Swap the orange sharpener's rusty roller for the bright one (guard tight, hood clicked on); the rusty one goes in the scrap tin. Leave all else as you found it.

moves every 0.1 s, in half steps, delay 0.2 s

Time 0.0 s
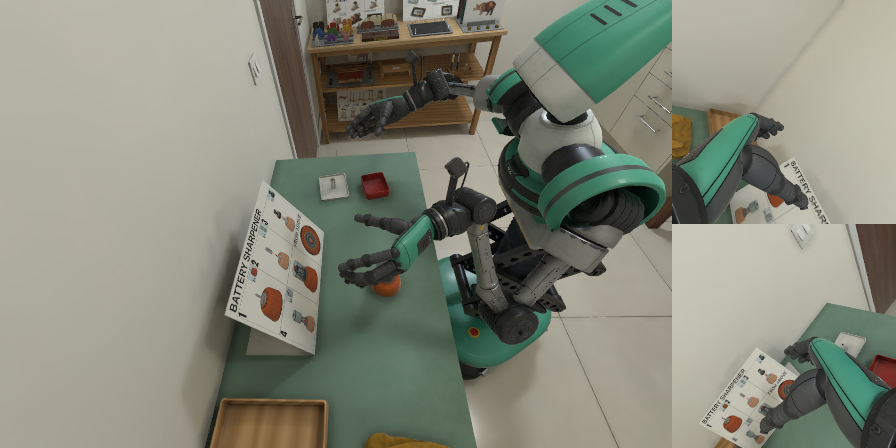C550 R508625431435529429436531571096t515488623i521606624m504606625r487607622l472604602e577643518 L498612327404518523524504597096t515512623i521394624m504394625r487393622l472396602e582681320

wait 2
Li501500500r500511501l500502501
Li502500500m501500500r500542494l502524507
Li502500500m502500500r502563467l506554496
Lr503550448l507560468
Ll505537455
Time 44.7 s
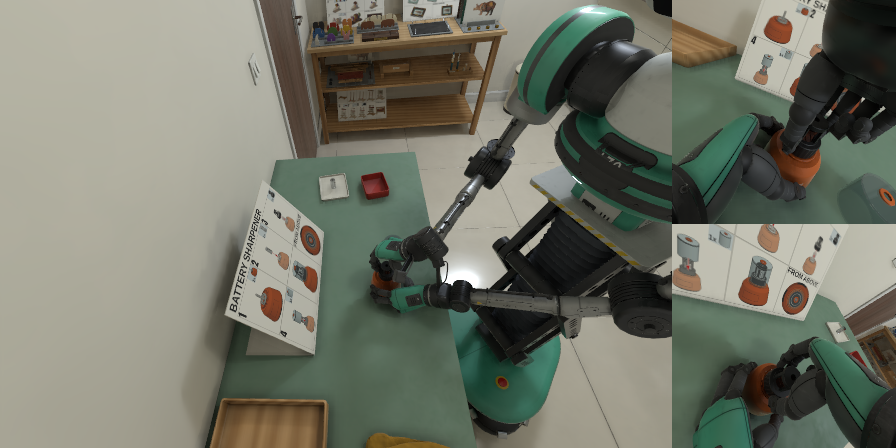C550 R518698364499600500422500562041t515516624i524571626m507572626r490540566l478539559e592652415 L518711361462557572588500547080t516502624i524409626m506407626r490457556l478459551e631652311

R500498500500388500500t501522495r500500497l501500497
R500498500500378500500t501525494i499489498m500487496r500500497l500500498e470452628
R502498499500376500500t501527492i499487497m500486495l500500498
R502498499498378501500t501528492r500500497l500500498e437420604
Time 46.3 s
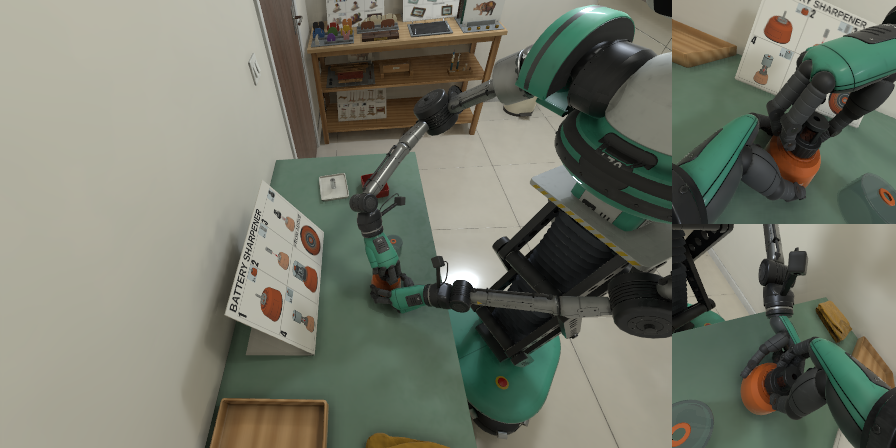C550 R520698364500600500551500414037t514520624i524571625m506572625r490542556l478542551e557623441 L518711361462557572588500547080t516502624i524409626m506407626r490457556l478459551e631652311

R500496500502376499500
R500496500502382499500t502522495i498490498m500489497
R500496500502422499500t501509499i499496499m500496499
R500496500502468499500t500499500i500501500m500501500
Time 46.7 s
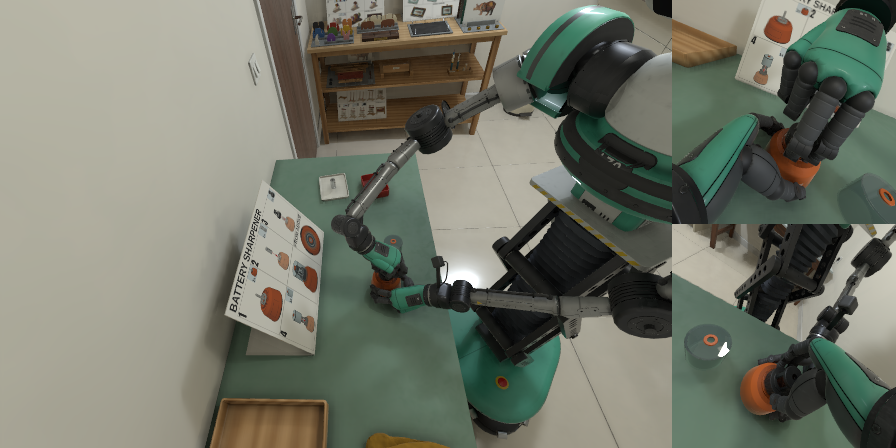C550 R519698364500600499599500487037t514519624i524570625m506572625r490543556l478542551e548621418 L518711361462557572588500547080t516502624i524409626m506407626r490457556l478459551e631652311

hold
Rt499499500i500502500m500502500
Rt500499500i500502500m500502500
Rt500496500i500505500m500505500r500500501l500500501
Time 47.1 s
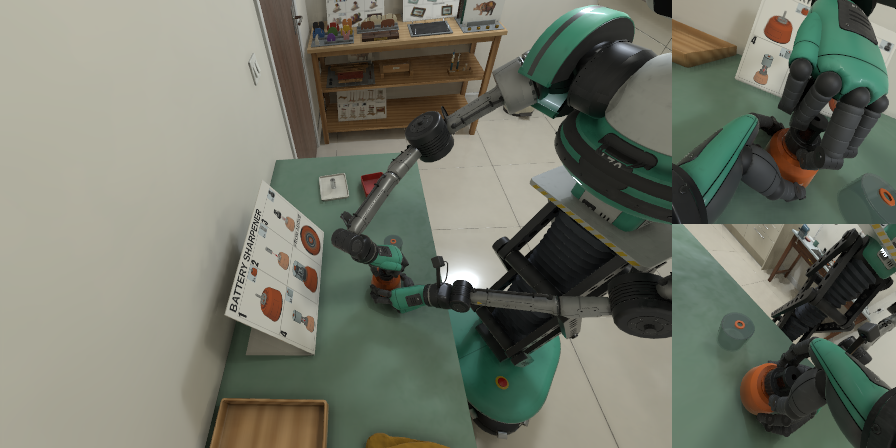C550 R519698365501600500598499521041t515517624i524572625m506573625r490543556l478542551e547619411 L518711361462557572588500547080t516502624i524409626m506407626r490457556l478459551e631652311

Ri500506500m500506500r500500503
Rm500504500r500499503l501498505
Rt501500500r500498507l500499503
R500500500500506500500l501497504e498494504
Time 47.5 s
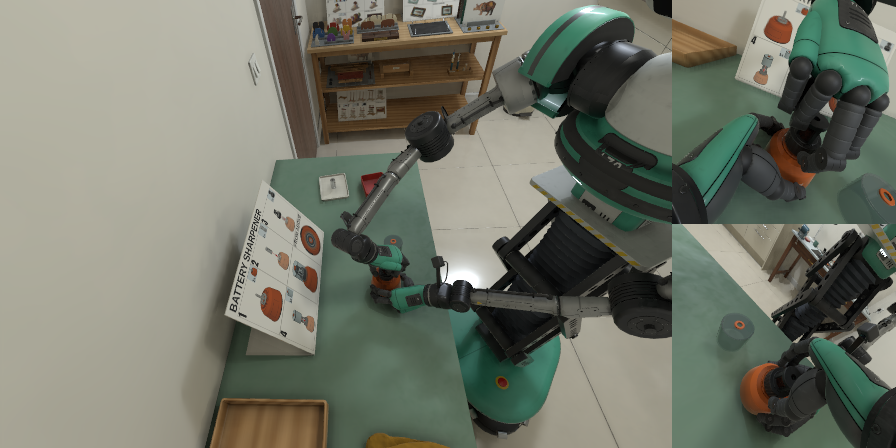C550 R519698364501600500598499521049t514514624i524577625m506578625r490542557l478542552e547619411 L518711361462557572588500547080t516502624i524409626m506407626r490457556l478459551e631652311

R502500499500544500500r500500504l501498503e501500531
R500500500501590502500r500500502l501499503
R499500503500616500500r500500502
R498498501499622498500
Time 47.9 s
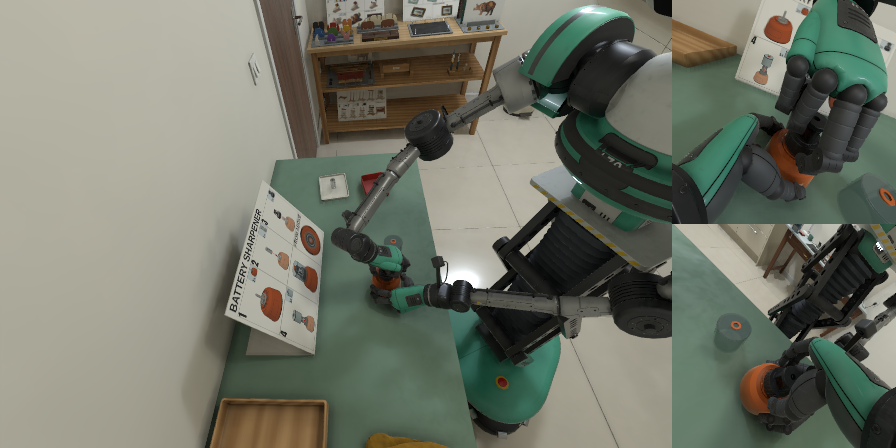C550 R519698364500600500600500509051t515514624i524579625m506580625r490540564l479538557e547619413 L518711361462557572588500547080t516502624i524409626m506407626r490457556l478459551e631652311

R498498501497624499500i500501500l500501501e541508615
R498500501498622501500
R498498501498616501500
R500500500497610499500
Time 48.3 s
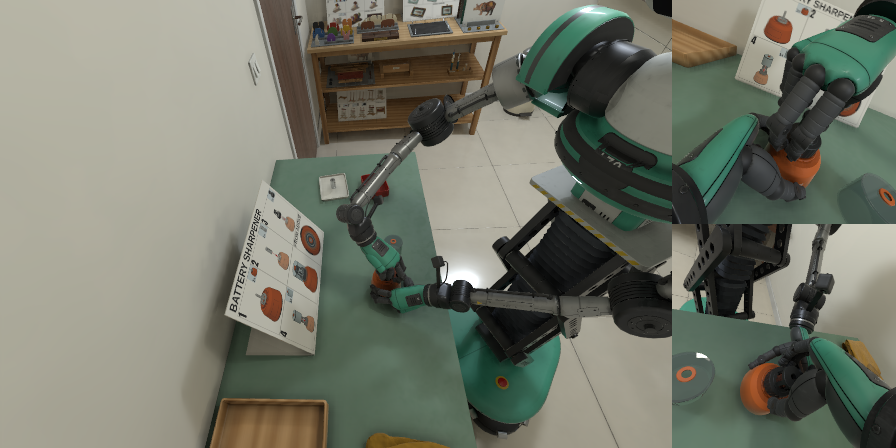C550 R519698364500600501571500430051t515514624i524579625m506580625r490540566l479539559e553623434 L518711361462557572588500547080t516502624i524409626m506407626r490457556l478459551e631652311

R502500499498606501500e549502566
R502498499498598501500e562528545
R502498496498594501500e576554524
R499498498498594501500e577560504
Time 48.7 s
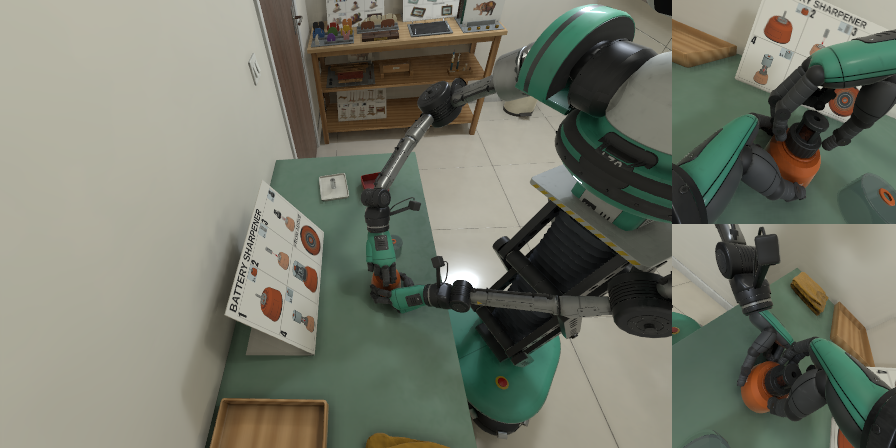C550 R519698364501600501497501400051t515514624i524580625m506580625r490540566l479539559e563622451 L518711361462557572588500547080t516502624i524409626m506407626r490457556l478459551e631651311

R497498499499596503500
R497498499502600503500 Lt501456495
R499500498501610502500
R498498501501620502500
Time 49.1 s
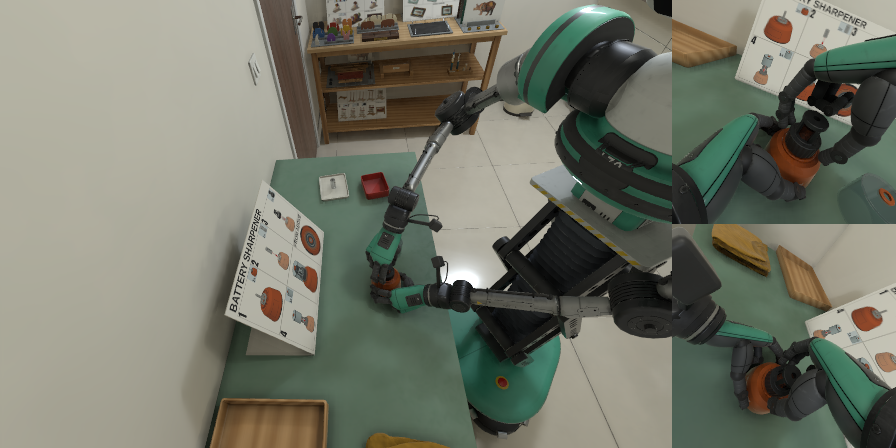C550 R519698364501600499435500424051t515514624i524580625m506580625r490540566l479539559e578633453 L518711361462557572588500547080t516502624i524409626m506407626r490457556l478459551e631651311

R498498501502624503500
R498498501504624502500t500505500i500495500m500495500
R499500498503624501500e508530367
R501498497503602501500t500505500i500495500m500495500e484510400
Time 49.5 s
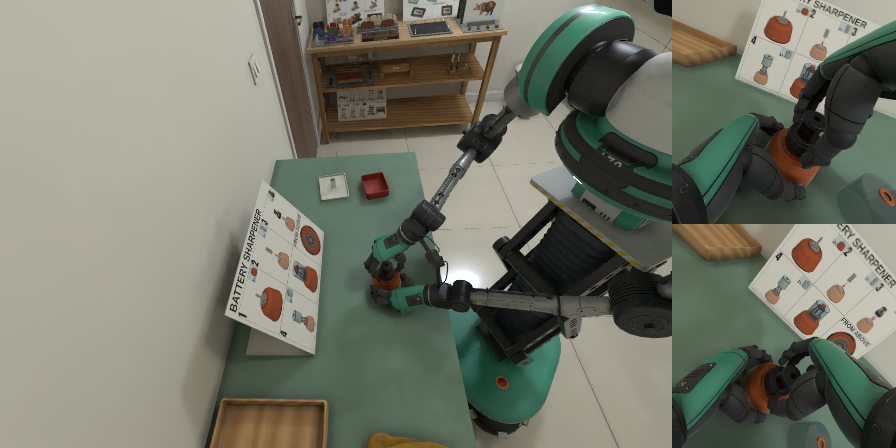C550 R519698364500600499400500498051t515514624i524580625m506580625r490540566l479539559e593649435 L518711361462557572588500547080t516502624i524409626m506407626r490457556l478459551e631651311

R502496499504554502500t500504500i500495500m500495500
R501498502t500504500m500499500
R501500502502502499500t500503499i499499500m500498499
Rt501514497i499495499m500493497r500500498l500500499
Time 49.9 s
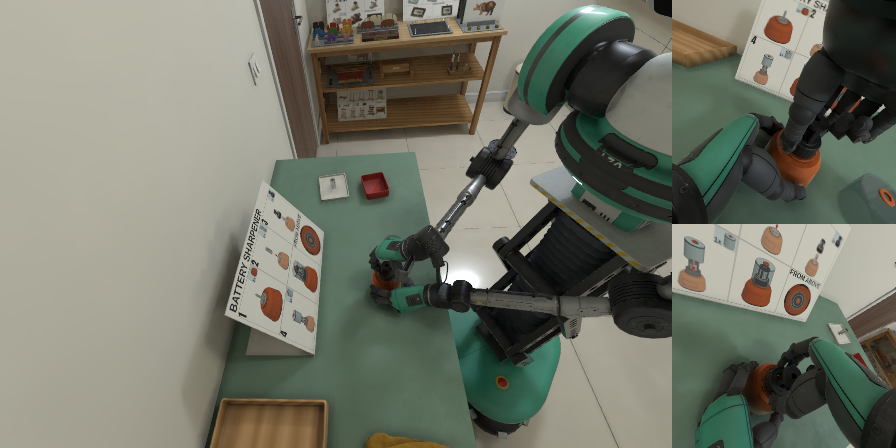C550 R519697364499600499421500562041t515518625i524574625m506575626r490540566l479539559e593652415 L518711361462557572588500547080t516502624i524409626m506407626r490457556l478459551e631652311

R500500500500478500500t502524494i498489498m500488496r500500497l500500497
R498500501500432500500t502528492i498486497m499486496
R498498501500394500500r500500497l501501497e489476620
R501498502500380500500t502528492i499486497m500486496r500500497
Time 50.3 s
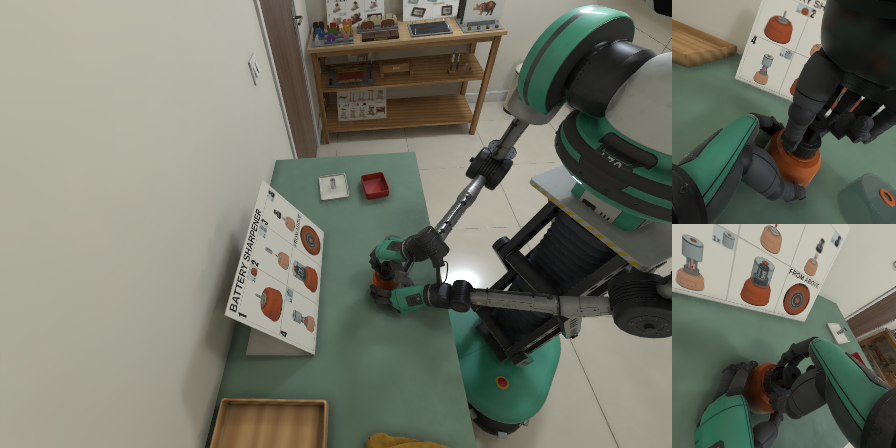C550 R519698364500600500418500558038t515520624i524573625m506573625r490540564l479539558e593652416 L518711361462557572588500547080t516502624i524409626m506407626r490457556l478459551e631652311

R501498502500378500500m500487496l501501498e458442629
R501498502498376501500r500500497l500500498
R503500501497382499500
R501498502499394498500r500501497l500500498
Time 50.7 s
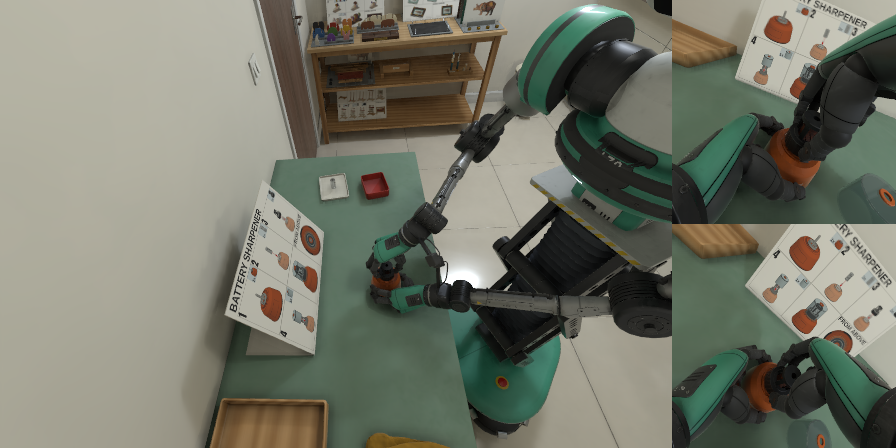C550 R519698364500600501402500479037t516521624i524573625m506572625r490540561l479540555e588645441 L518711361462557572588500547080t515502624i524409626m506407626r490457556l478459551e631651311

R501498502499402498500
R501498502497408499500e430432511
R499498503498410497500r499501499l500501499e429438494
R498498504499410498500
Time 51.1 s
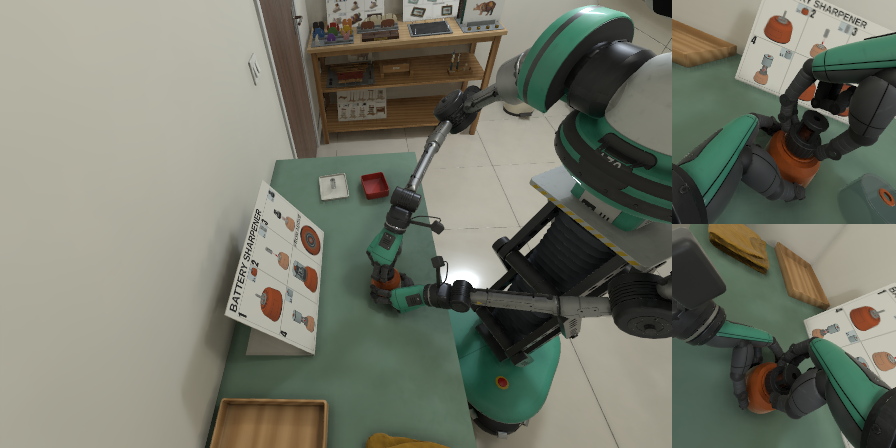C550 R520698364500600501447501415037t515521624i524573625m505572625r490541558l479540552e574629454 L518711361462557572588500547080t515502624i524409626m506407626r490457556l478459551e631652311

R497498502499402498500
R498498501499396498500t501527492r500501499
R498498501499388498500
R498498501499382498500e448498400
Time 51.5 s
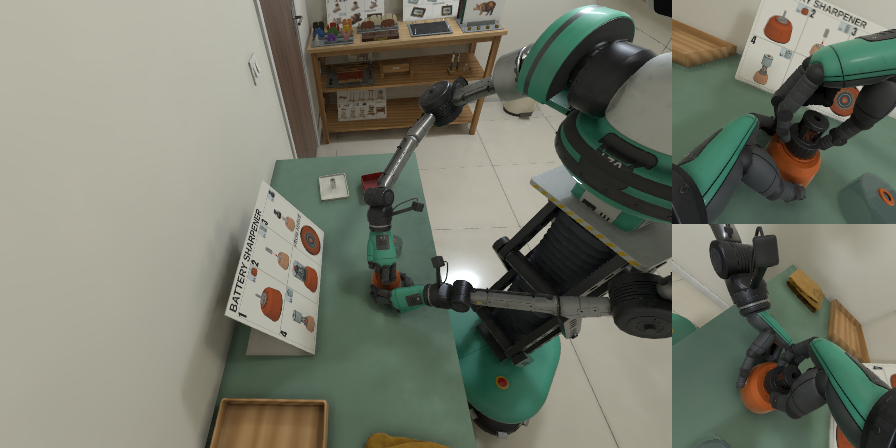C550 R520698364500600501512501401037t516521624i524573625m505573625r490542557l478541552e562622450 L519711361462557572588500547080t515502624i524409626m506407626r490457556l478459551e631652311

R498498501500378500500
R497496499500376500500
R499494498503376501500 Lt503455495
R499492498503382501500
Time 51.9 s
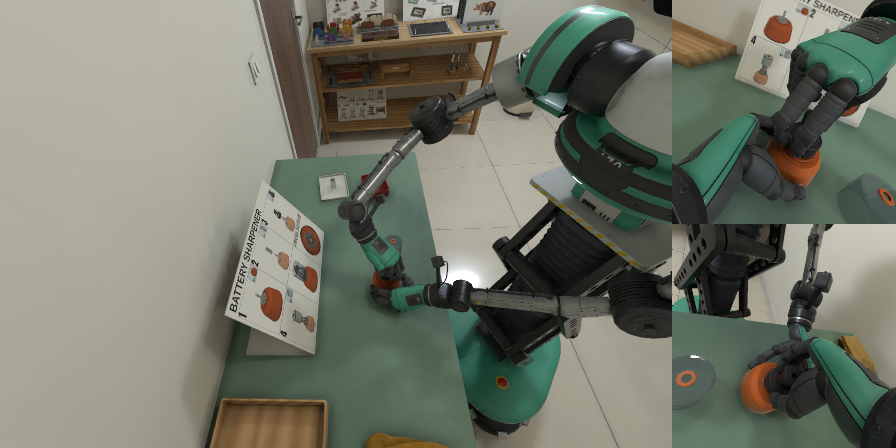C550 R519698365500600499582500443037t515521624i524573625m505573625r490543556l478541551e552623431 L518711361462557572588500547080t515502624i524409626m506407626r490457556l478459551e631652311

R499494498503418501500
R497496499503464501500
R498498501
R500498500502500499500
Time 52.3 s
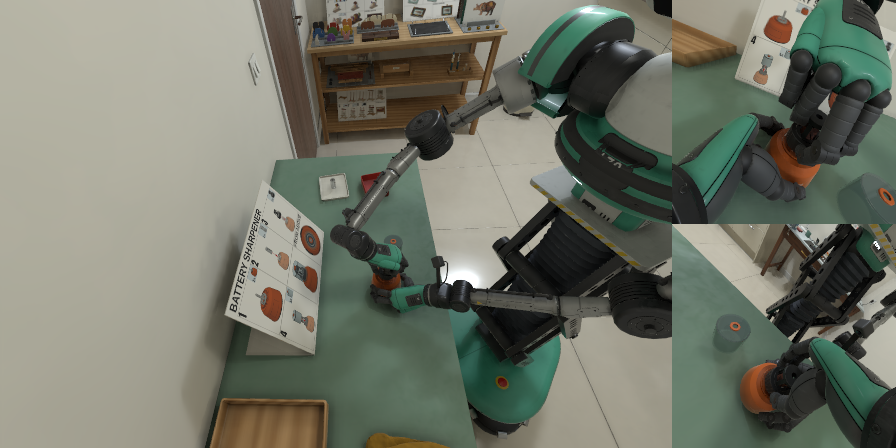C550 R519697365500600499598500518037t515521624i524573625m505573625r490543556l478541551e547620412 L518711361462557572588500547080t516502624i525409626m506407626r490457556l478459551e631652311

hold
hold
hold
hold
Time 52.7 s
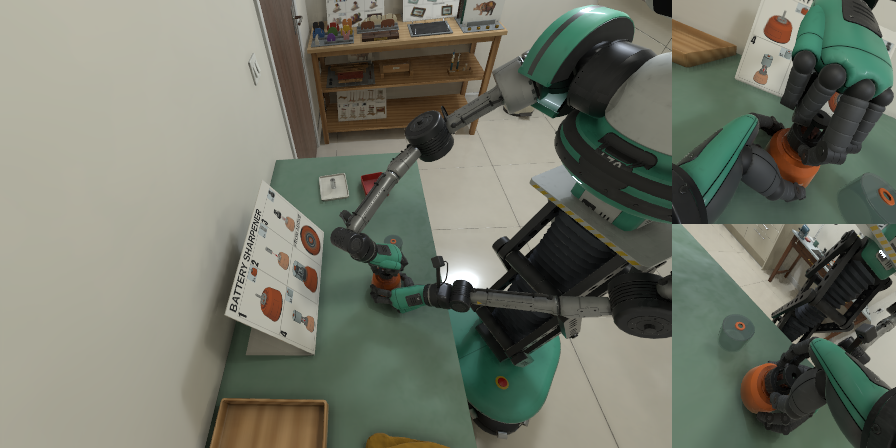C550 R519697365501600500598500521037t515521624i524573625m505573625r490543556l478541551e547619411 L518711361462557572588500547080t516502624i525409626m506407626r490457556l478459551e631652311

hold
R502502499
hold
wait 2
R501490502
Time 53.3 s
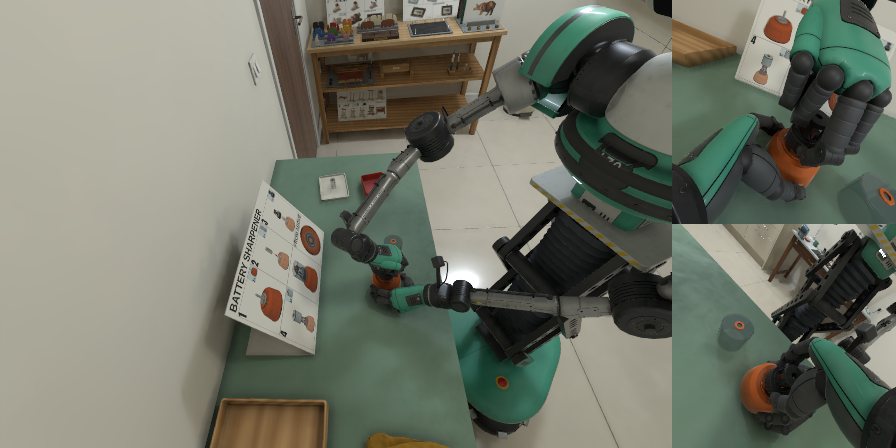C550 R519697364501600500598499521037t515521624i524573625m505573625r490543556l478541551e547619411 L518711361462557572588500547080t516502624i525409626m506407626r490457556l478459551e631652311

R501478502i498485496e493488512
R500470500e491484516
R500462500
R500454500
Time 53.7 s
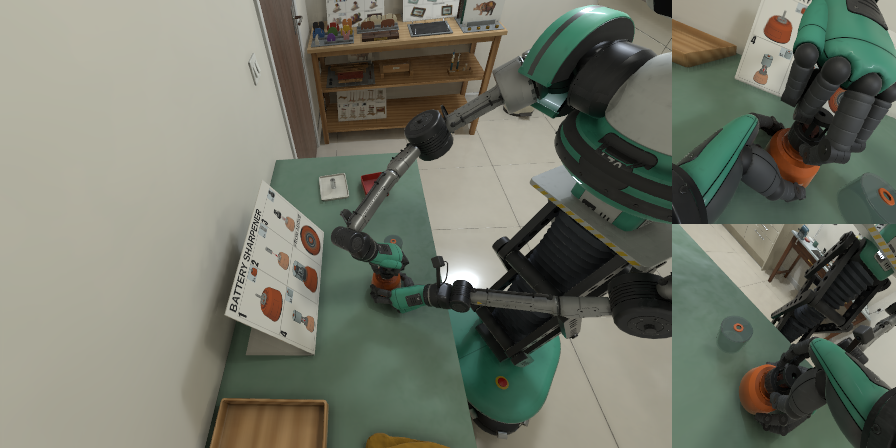C550 R519695365500600500598500521037t515521624i524573625m505573625r490543556l478541551e547619412 L518711361462557572588500547080t516502624i525409626m506407626r490457556l478459551e631652311

R498444501
R495444503
R493448507500504500500
R491462508500520500500
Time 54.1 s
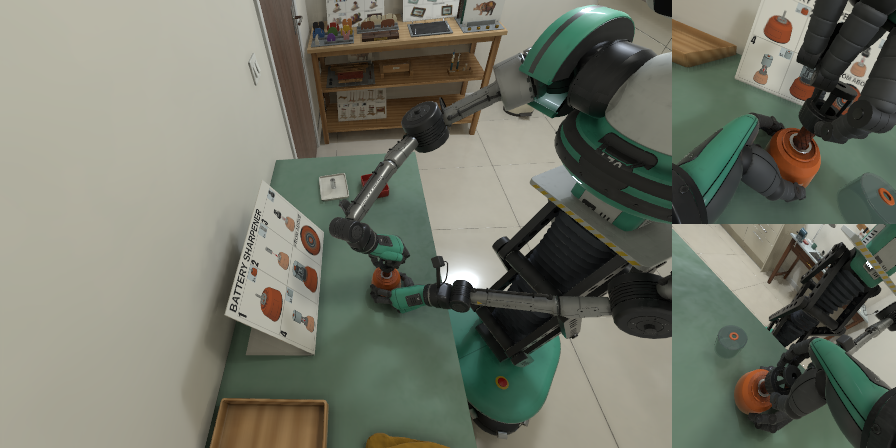C550 R519686365500600500598500521037t515521624i524573625m505573625r490543556l478541551e545615417 L518711361462557572588500547080t516502624i525409626m506407626r490457556l478459551e631652311

R489480509502540499500
R489490509501556497500
R486492512499564498500
R484492516498566501500
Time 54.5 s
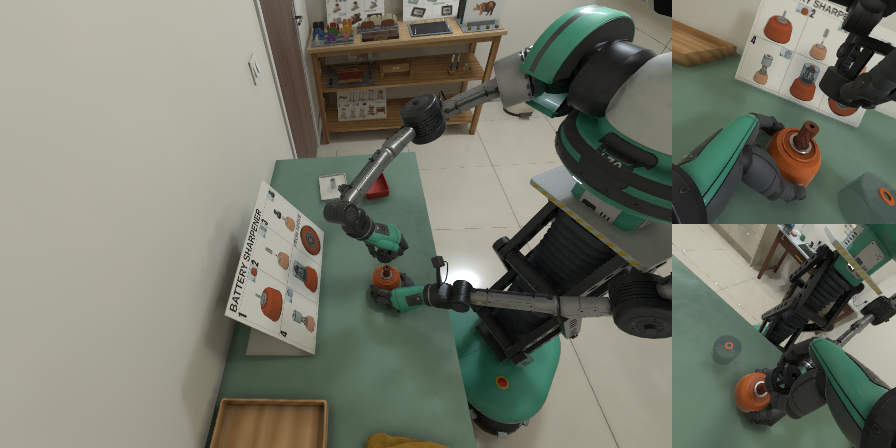C550 R517677366500600500600500507037t515521624i524573625m505573625r490543556l478541551e545613422 L518711361462557572588500547080t516502624i525409626m506407626r490457556l478459551e631652311

R484494516500568500500e516498559
R484496516500568500500e517496558
R482496517500566500500e523498559
R482500517498566501500e524498558
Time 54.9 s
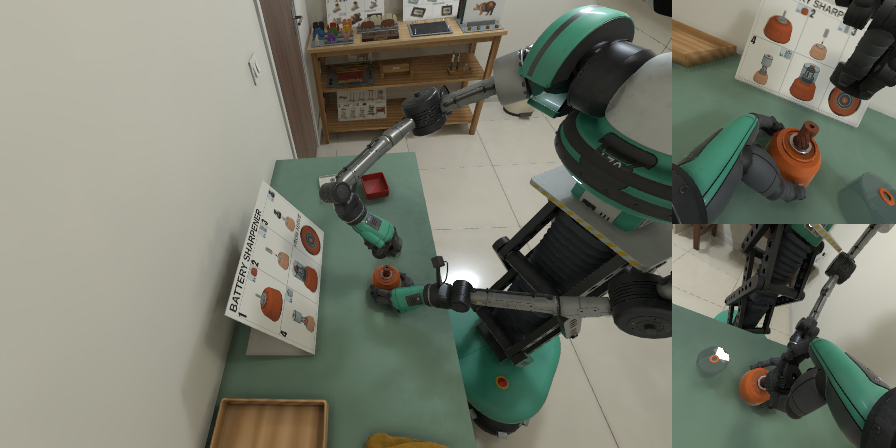C550 R514676369500600500591500459037t515521624i524573625m505573625r490543556l478541551e547614432 L518711361462557572588500547080t516502624i525409626m506407626r490457556l478459551e631652311

R482504517497566499500
R481506518497566499500
R482510517500568500500
R482512517500568500500
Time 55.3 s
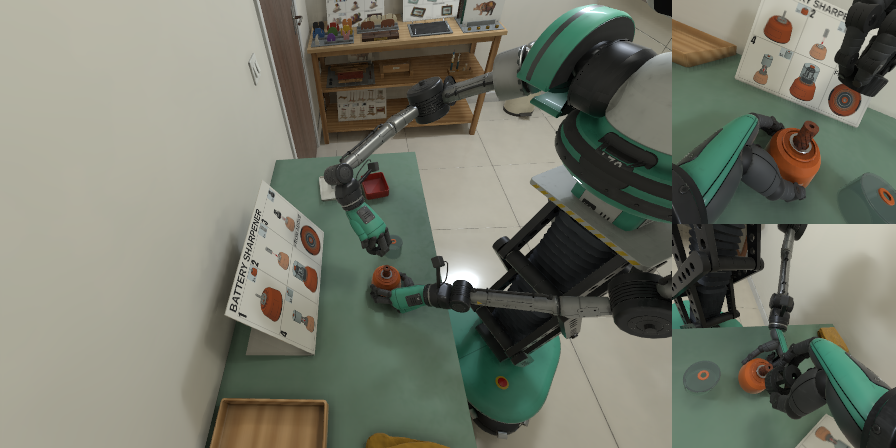C550 R510676373500600500561500420037t515521624i524573625m505573625r490543556l478541551e553613444 L518711361462557572588500547080t516502624i525409626m506407626r490457556l478459551e631651311

R482514517500566500500
R482518517500566500500
R481522515498566501500
R482526517499568503500
